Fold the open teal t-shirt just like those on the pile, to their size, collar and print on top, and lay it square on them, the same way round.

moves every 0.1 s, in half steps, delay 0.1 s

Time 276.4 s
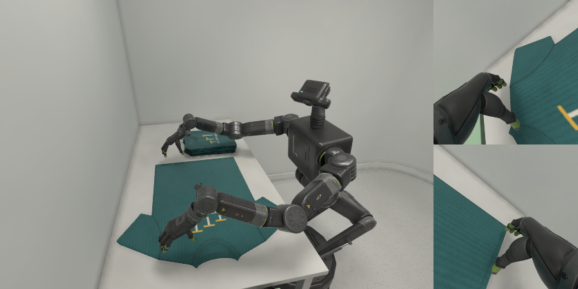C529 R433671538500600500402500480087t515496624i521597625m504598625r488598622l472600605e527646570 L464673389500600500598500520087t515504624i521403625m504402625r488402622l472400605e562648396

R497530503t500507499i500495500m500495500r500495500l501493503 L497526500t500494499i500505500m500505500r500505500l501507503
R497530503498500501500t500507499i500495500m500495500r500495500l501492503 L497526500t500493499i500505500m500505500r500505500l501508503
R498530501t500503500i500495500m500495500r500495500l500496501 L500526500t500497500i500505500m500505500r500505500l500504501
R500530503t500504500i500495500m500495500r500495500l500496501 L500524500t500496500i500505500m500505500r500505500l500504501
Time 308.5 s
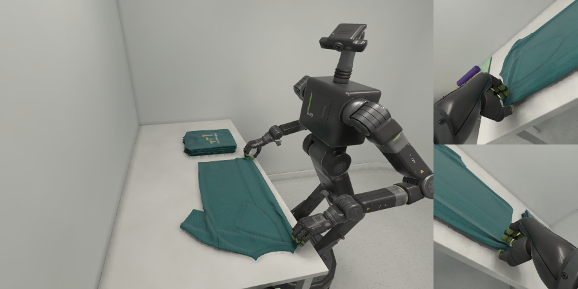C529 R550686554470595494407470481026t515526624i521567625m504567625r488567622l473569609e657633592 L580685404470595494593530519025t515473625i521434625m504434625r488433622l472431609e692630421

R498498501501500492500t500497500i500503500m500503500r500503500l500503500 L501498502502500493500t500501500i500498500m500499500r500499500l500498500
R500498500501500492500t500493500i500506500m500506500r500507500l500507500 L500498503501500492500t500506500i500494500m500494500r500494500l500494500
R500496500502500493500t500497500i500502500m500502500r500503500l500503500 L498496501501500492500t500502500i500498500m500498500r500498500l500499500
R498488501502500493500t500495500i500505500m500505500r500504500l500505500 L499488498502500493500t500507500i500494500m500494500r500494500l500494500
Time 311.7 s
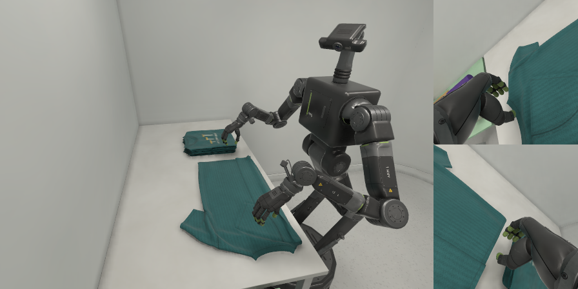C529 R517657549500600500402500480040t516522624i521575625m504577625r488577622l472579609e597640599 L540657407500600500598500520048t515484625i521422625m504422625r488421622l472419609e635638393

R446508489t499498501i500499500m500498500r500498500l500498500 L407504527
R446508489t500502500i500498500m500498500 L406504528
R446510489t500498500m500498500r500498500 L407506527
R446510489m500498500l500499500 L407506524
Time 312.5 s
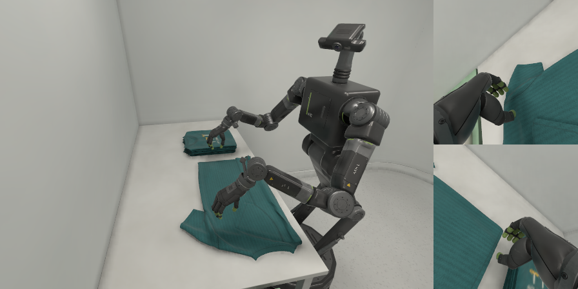C529 R496662545500600500402500480038t515520624i521573626m504573625r488574622l472576609e583640591 L505660416501600501598499520047t515484625i521423625m504422625r488422622l472419609e603637404

R446520489 L407516524
R448522489 L413524522
R451526489 L416534519
R454532489 L419544519
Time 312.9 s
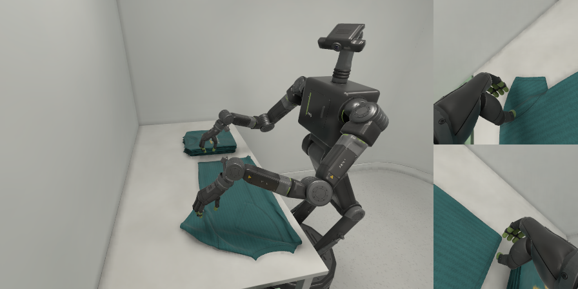C529 R484667543501600500402501480038t515520624i521573626m504573625r488574622l472576609e575639585 L487665421502600501598498520047t515484625i521423625m504423625r488422622l472419609e588632413

R460540490 L429552516l500501500
R469546492 L444558511500500503500
R479548494 L461560507
R487550498 L479556503
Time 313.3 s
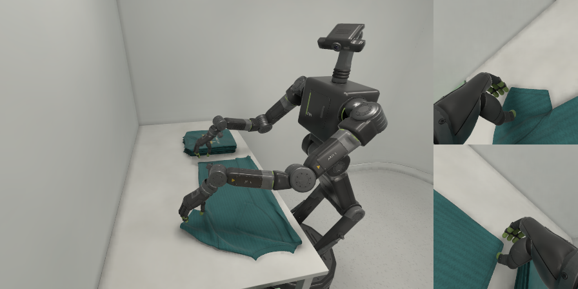C529 R476677541501600500402501480038t515520624i521573626m504573625r488574622l472576609e570639579 L472677424501600501598499520047t515484625i521423625m504423625r488422622l472420609e574623425

R496546498 L493548501
R500538500 L500540500
R502524499 L500526500
R502510499 L502512499
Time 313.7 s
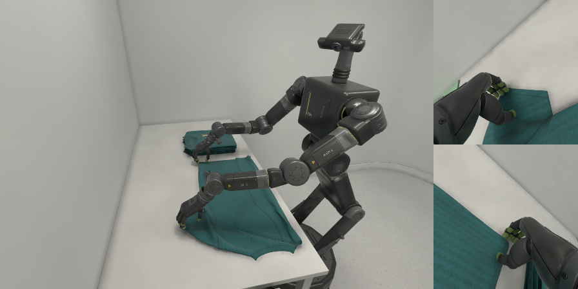C529 R475685541501600500402501480038t515520624i521573626m504573625r488574622l472576609e571640577 L470685425501600500598499520047t515484625i521423625m504423625r488422622l472420609e571621428

hold
hold
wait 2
L504498499
R506496498 L507498499
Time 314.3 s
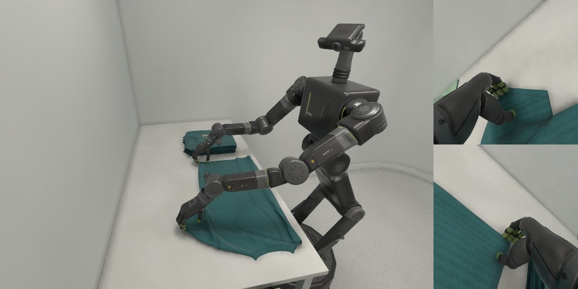C529 R475686541500600500402500480038t515520624i521573626m504573625r488574622l472576609e571640577 L470686425500600500598499520047t515484625i521423625m504423625r488422622l472420609e571620428

L507496499
L507496499
R503496500
hold
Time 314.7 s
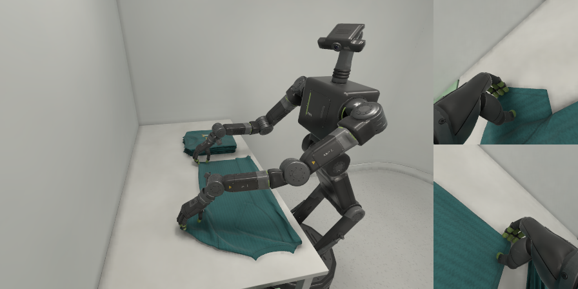C529 R476686541500600500402500480038t515520624i521573626m504573625r488574622l472576609e571640577 L471686425500600500598500520047t515484625i521423625m504423625r488422622l472420609e572622428

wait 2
R502500499 L502498499
R502506499 L502504499
R502510499 L503510500
R502514499 L503514500
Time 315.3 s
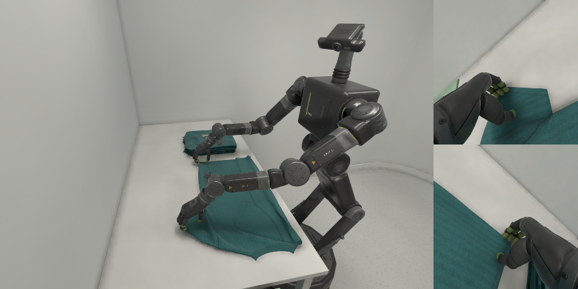C529 R476686541501600500402500480038t515520624i521573626m504573625r488574622l472576609e571640577 L471686424500600500598499520047t515484625i521423625m504423625r488422622l472420609e572621428

R503514500 L503512500
R503510500 L503510500
R503506500
R502508499
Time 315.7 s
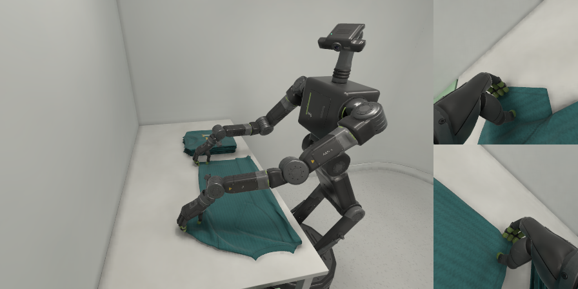C529 R476689541500600500402500480037t515521624i521573626m504573625r488574622l472576609e572641576 L471688424500600500598500520046t515484625i521423625m504424625r488422622l472420609e571620429

Li500499500m500498501
R503506500t500499501
Li501498500
L506508500t500499500m500497501
R501506502
